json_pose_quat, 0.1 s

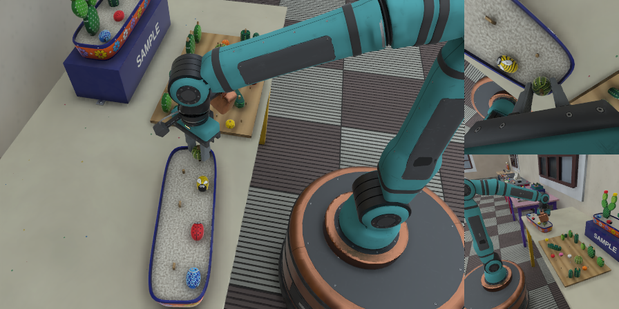R 563 80 849, -1 1 -100, 86 -51 -1, 35. Camera 375 655 1583, 11 -61 -78, -98 -18 0
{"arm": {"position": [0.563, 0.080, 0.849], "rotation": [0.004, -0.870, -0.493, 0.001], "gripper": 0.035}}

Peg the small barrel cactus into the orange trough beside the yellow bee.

{"arm": {"position": [0.563, 0.079, 0.842], "rotation": [0.003, -0.872, -0.489, -0.002], "gripper": 0.025}}
